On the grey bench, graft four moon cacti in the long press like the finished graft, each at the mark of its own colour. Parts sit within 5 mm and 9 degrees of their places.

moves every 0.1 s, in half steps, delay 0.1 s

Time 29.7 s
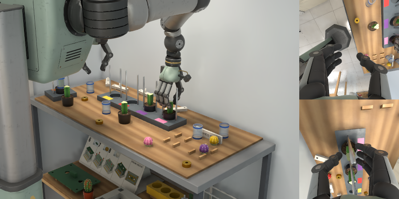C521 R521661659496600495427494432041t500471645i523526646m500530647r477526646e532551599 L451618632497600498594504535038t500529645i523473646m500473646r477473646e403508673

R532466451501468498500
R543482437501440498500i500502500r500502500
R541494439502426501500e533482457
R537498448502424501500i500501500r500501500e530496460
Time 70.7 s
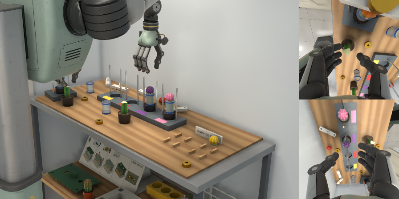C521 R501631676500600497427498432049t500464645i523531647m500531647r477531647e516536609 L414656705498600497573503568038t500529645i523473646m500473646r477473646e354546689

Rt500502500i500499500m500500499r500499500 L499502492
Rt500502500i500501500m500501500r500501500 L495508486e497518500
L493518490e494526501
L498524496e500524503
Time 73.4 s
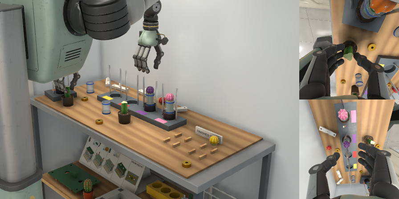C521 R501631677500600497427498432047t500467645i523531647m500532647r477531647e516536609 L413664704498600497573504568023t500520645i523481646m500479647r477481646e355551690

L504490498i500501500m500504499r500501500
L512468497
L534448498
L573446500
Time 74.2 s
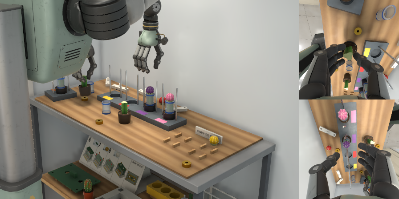C521 R501631676500600497427498432047t500467645i523531647m500532647r477531647e517536609 L435651705498600497573504568022t500520645i523483646m500479647r477483646e372546692

L611484542m500506498e632498482
L593494555i500502499m500507498r500502499
L570508553
L536518532
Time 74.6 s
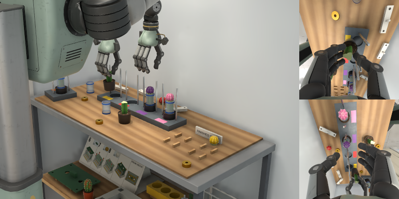C521 R501631676500600497427498432047t500467645i523531647m500532647r477531647e516536609 L459649714497600496573505568022t500519645i523484646m500479647r477484646e399547688

L510524510
L497524500
L497518498
hold
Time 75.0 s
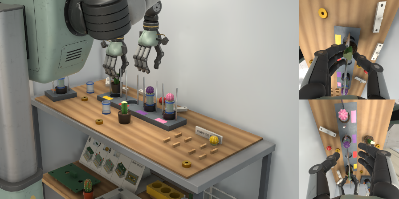C521 R501631676500600497427498432047t500467645i523531647m500532647r477531647e517536609 L464655719498600496573504568022t500519645i523485645m500479647r477485645e407551686

L498500496
hold
hold
hold
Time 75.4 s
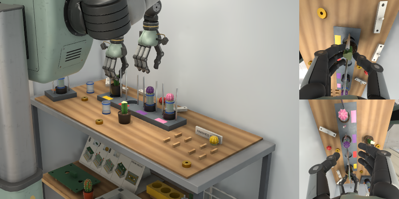C521 R501631676500600497427498432047t500467645i523531647m500532647r477531647e516536609 L464656719498600497573504568022t500519645i523485645m500479647r477485645e407552686

hold
hold
L498498496
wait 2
L498502496499500502500
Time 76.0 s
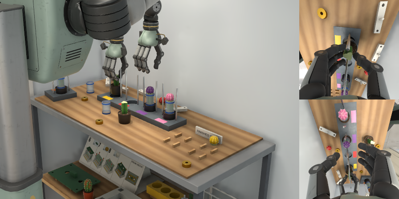C521 R501631676500600497427498432047t500467645i523531647m500532647r477531647e516536609 L464656719498600497573504568022t500519645i523485645m500479647r477485645e407552686

L498508496498500503500
L498516496
L498520496
L497520498
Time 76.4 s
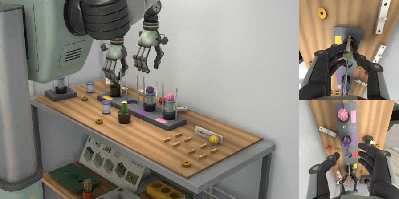C521 R501631676500600497427498432047t500467645i523531647m500532647r477531647e516536609 L464658719496600495573506568022t500519645i523485645m500479647r477485645e409554685

L498520496
L501514496
hold
hold
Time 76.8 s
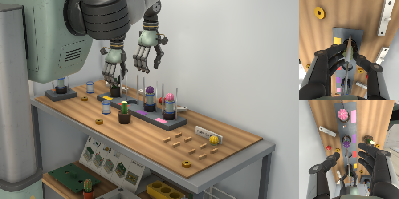C521 R501631676500600497427498432047t500467645i523531647m500532647r477531647e516536609 L463662719496600495573506568018t500518645i523484645m500482646r477485645e409556685

hold
L501486496
L501474496
L500466497
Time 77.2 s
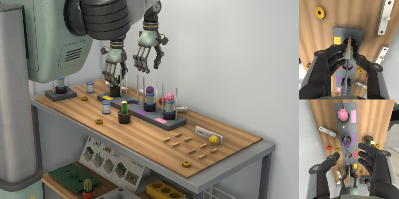C521 R501631677500600497427498432047t500467645i523531647m500532647r477531647e516536609 L464660719496600495573506568018t500518645i523484646m500482646r477485645e409556685

L498468496
L498478496
L498490496
hold
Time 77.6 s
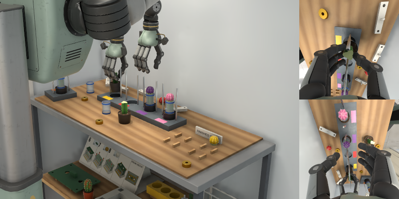C521 R501631676500600497427498432047t500467645i523531647m500532647r477531647e517536609 L464656719497600496573506568018t500518645i523484646m500482646r477485645e408552686

hold
L502500494505500506500
L503504490512500511500i500502500
L505504486515500514500
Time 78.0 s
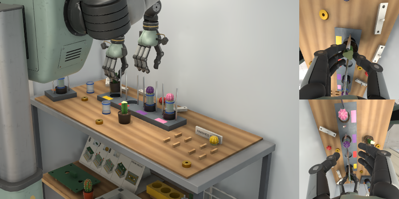C521 R501631677500600497427498432047t500467645i523531647m500532647r477531647e516536609 L464656719494600498573506568018t500518645i523484646m500482646r477485645e409552685

L504504488513500512500
L503502492510500507500
L498500496
hold
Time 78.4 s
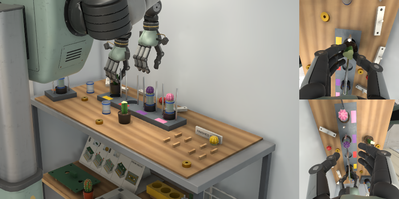C521 R501631676500600497427498432047t500467645i523531647m500532647r477531647e516536609 L465657717487599506573506568018t500518645i523484646m500482646r477485645e414552683

hold
hold
hold
L501500496505500504500
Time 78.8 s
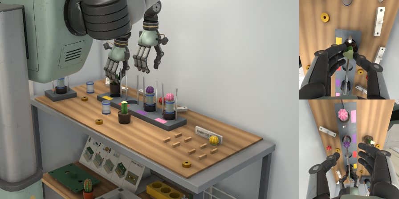C521 R501631676500600497427498432047t500467645i523531647m500532647r477531647e516536609 L464657717487599506573506568018t500518645i523484646m500482646r477485645e414552683

L501506496511500506500
L499514494
L498520496
L497522498502500501500
